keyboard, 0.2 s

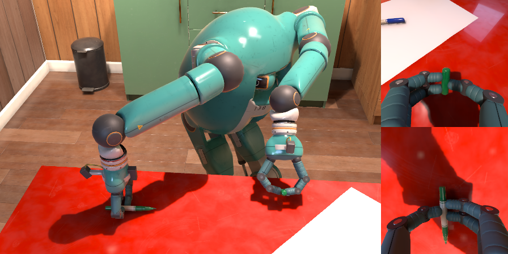R -182 743 722, 0 100 0, 5 0 100, 4, tips 0 -12 129, 12 9 130, -12 9 130. L 207 723 740, -5 78 -63, -100 0 7, 6, tips 0 13 128, 12 -10 130, -12 -10 130. Camera 748, -1 57 82, 100 2 0

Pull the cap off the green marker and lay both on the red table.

R> f6 x4 L> f4 x6
